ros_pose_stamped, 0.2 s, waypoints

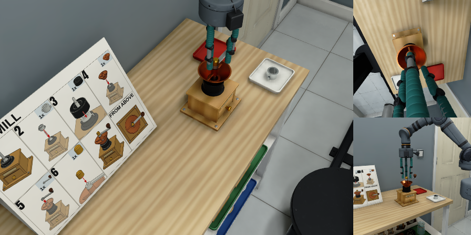R 543 235 201, -1 -1 -100, 86 50 -1, 46. Camera 220 864 864, 35 -49 -80, -82 -58 -1
pose: {position: {x: 0.5431, y: 0.2351, z: 0.2010}, orientation: {x: -0.498, y: -0.867, z: 0.005, w: 0.001}}
gripper: {position: 0.0461}

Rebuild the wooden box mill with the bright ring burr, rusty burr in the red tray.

pose: {position: {x: 0.5436, y: 0.2354, z: 0.1990}, orientation: {x: -0.498, y: -0.867, z: 0.005, w: 0.000}}
gripper: {position: 0.0321}
